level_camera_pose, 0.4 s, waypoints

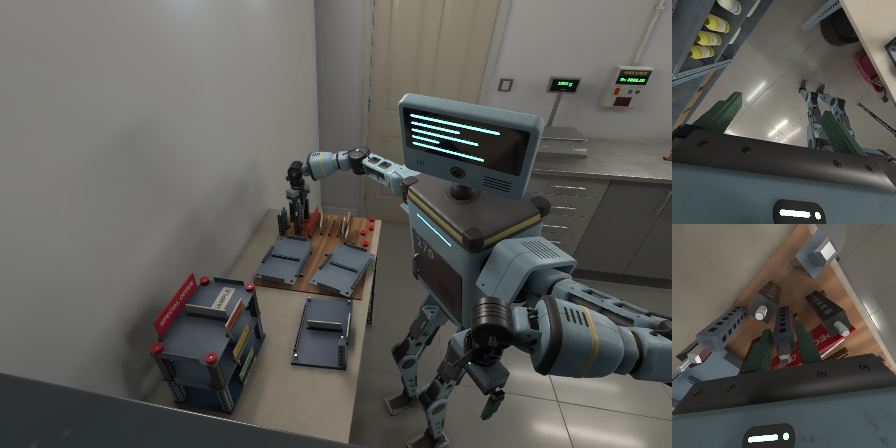R -185 932 1458, 0 100 0, 65 0 76, 32. L 276 714 410, 0 100 0, -37 0 93, 110. Base. Camera 1032, 0 58 82, 100 0 0
R454733615500600500565500576032 L569679353500600500463500593110 B500500500

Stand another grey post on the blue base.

R454735615500600500565500576032
